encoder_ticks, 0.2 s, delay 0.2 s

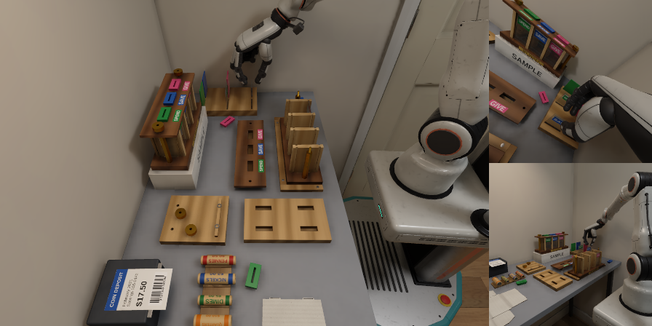R joints 40 10 103 27 51 -81, 586 -283 131, 5 0 -100, 100 8 5, 24, tips 21 44 176, 34 89 178, 9 90 178, -14 57 93, -30 56 85. Torso joints 377. Base. Camera 516 563 620, 8 -67 -73, -100 -9 -3
2498,2163,3216,2354,2627,1122,24,21,44,176,34,89,178,9,90,178,-14,57,93,-30,56,85,377,0,0,2048

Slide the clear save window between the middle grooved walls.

2497,2167,3224,2366,2615,1117,15,21,49,176,34,84,178,9,84,178,-14,57,93,-30,56,85,377,0,0,2048
